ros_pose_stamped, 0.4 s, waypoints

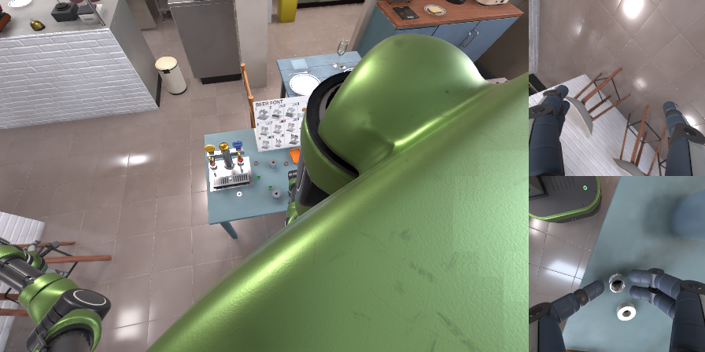R 191 -442 786, 13 -3 -99, 98 -13 13, 30, tips 0 -24 129, 12 23 131, -12 23 130. L 688 442 1045, 45 16 -88, -89 4 -45, 126, tips 0 75 145, 12 -74 147, -12 -74 147. Base. Head -48 63. Camera 76 -46 1816, 30 -34 -89, -74 -67 0
right_pose: {position: {x: 0.1909, y: -0.4417, z: 0.7857}, orientation: {x: 0.752, y: 0.656, z: 0.040, w: 0.053}}
right_gripper: {position: 0.0299}
right_thumb: {thumb_x: 0.0000, thumb_y: -0.0242, thumb_z: 0.1295}
right_index: {index_x: 0.0115, index_y: 0.0227, index_z: 0.1310}
right_middle: {middle_x: -0.0115, middle_y: 0.0229, middle_z: 0.1304}
left_pose: {position: {x: 0.6882, y: 0.4419, z: 1.0446}, orientation: {x: -0.685, y: 0.685, z: -0.104, w: 0.223}}
left_gripper: {position: 0.1261}
left_thumb: {thumb_x: 0.0000, thumb_y: 0.0752, thumb_z: 0.1454}
left_index: {index_x: 0.0115, index_y: -0.0741, index_z: 0.1465}
left_middle: {middle_x: -0.0115, middle_y: -0.0741, middle_z: 0.1465}
base: {forward: 0.0000, left: 0.0000, turn_left: 0.000}
head: {pan: -0.834, tilt: 1.100}

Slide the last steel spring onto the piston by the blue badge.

right_pose: {position: {x: 0.1897, y: -0.4407, z: 0.7854}, orientation: {x: 0.752, y: 0.656, z: 0.040, w: 0.053}}
right_gripper: {position: 0.0149}
right_thumb: {thumb_x: 0.0000, thumb_y: -0.0159, thumb_z: 0.1295}
right_index: {index_x: 0.0115, index_y: 0.0137, index_z: 0.1310}
right_middle: {middle_x: -0.0115, middle_y: 0.0149, middle_z: 0.1304}
left_pose: {position: {x: 0.6881, y: 0.4420, z: 1.0447}, orientation: {x: -0.685, y: 0.685, z: -0.104, w: 0.223}}
base: {forward: -0.0001, left: 0.0001, turn_left: 0.000}
